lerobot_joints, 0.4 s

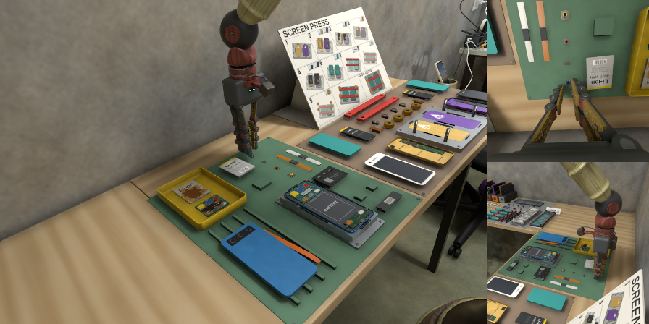R joints 0 55 25 57 0 42 28, 758 0 33, 0 0 -100, 47 88 0, 18. Torso joints 340. Camera 479 691 437, 34 -78 -52, -93 -35 -9
{"j1.pos": 0.0, "j2.pos": 55.0, "j3.pos": 25.3, "j4.pos": 57.3, "j5.pos": -0.2, "j6.pos": 41.7, "j7.pos": 28.0, "grip.pos": 14, "t1.pos": 339.9}

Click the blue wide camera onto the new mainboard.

{"j1.pos": -0.1, "j2.pos": 55.1, "j3.pos": 25.4, "j4.pos": 57.2, "j5.pos": -0.2, "j6.pos": 41.6, "j7.pos": 27.9, "grip.pos": 14, "t1.pos": 339.8}
